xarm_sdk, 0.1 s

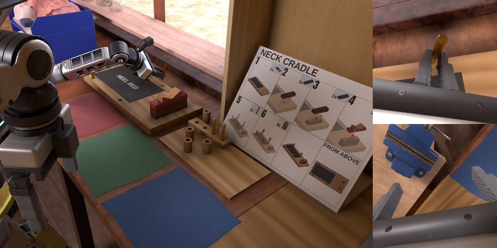R 302 -159 1155, 0 0 -100, 0 100 0, 110. L 340 645 971, 57 56 -60, 46 -83 -33, 11. Base. Camera 520 -501 1517, -6 83 -56, 100 8 1
right.set_servo_cartesian([302.4, -158.8, 1155.5, -180.0, 0.0, -180.0])
right.set_gripper_position(850)
left.set_servo_cartesian([340.5, 645.5, 970.8, -151.0, -46.7, 7.0])
left.set_gripper_position(85)
base.move(0.0, 0.0, 0.0)

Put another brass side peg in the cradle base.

right.set_servo_cartesian([302.4, -158.8, 1155.3, -180.0, 0.0, -180.0])
left.set_servo_cartesian([340.6, 644.5, 968.8, -159.3, -50.0, 18.2])
left.set_gripper_position(0)
